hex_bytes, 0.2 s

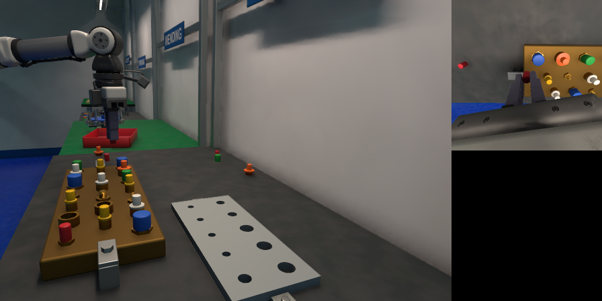R -285 140 742, 1 100 1, 61 0 -80, 14. Base. Camera 256, 1 23 97, 100 -3 0

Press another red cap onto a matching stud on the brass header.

6D99F6830805800907FF7800800800
